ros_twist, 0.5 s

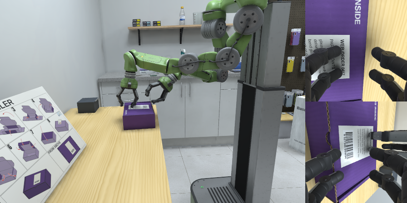R 485 -47 121, 78 15 -61, 62 1 79, 38, tips 18 -28 146, 18 27 146, -18 27 146, -18 -27 147. L 620 -28 98, 17 0 -99, 99 1 17, 40, tips 18 28 147, 18 -28 148, -18 -28 148, -18 28 146. Base. Camera 552 1085 404, -6 -96 -26, -100 8 -4

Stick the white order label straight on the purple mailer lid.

right_twist: {linear: {x: -0.068, y: -0.149, z: -0.016}, angular: {x: 0.00, y: 0.00, z: 0.00}}
right_gripper: {position: 0.059}
right_thumb: {thumb_x: 0.000, thumb_y: -0.010, thumb_z: 0.000}
right_index: {index_x: 0.000, index_y: 0.010, index_z: 0.000}
right_middle: {middle_x: 0.000, middle_y: 0.010, middle_z: 0.000}
right_ring: {ring_x: 0.000, ring_y: -0.010, ring_z: 0.002}
left_twist: {linear: {x: -0.073, y: -0.002, z: -0.001}, angular: {x: 0.00, y: 0.00, z: 0.00}}
left_gripper: {position: 0.041}
left_thumb: {thumb_x: 0.000, thumb_y: 0.000, thumb_z: 0.000}
left_index: {index_x: 0.000, index_y: 0.004, index_z: -0.002}
left_middle: {middle_x: 0.000, middle_y: 0.004, middle_z: -0.004}
left_ring: {ring_x: 0.000, ring_y: 0.000, ring_z: 0.000}
cmd_vel: {linear: {x: 0.000, y: 0.000}, angular: {z: 0.000}}
